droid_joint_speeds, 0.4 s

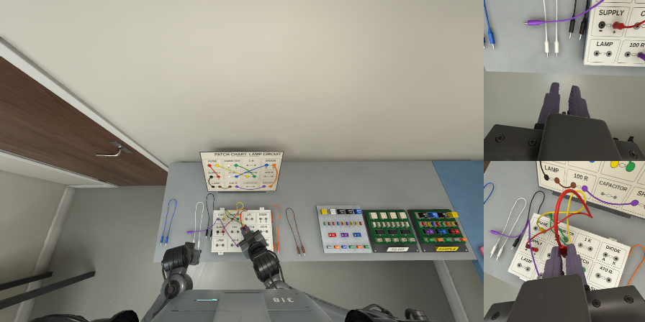R joints -21 29 -70 121 48 -44 -9, 190 -13 233, 51 31 -80, 52 -86 0, 10. L joints -50 18 -26 130 46 -80 -23, 94 213 206, -8 1 -100, -15 -99 0, 17. Torso joints 728. Base. Head 0 69. Camera 216 0 1016, 36 0 -93, 0 -100 0

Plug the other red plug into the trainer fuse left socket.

[0.06, -0.71, -0.09, -0.82, 0.19, 0.62, 0.09, 1.00, 0.49, -0.32, 0.78, -0.53, -0.21, -0.78, -0.42, 0.82, 0.000, 0.000, 0.000, 0.000, 0.00, 0.00]
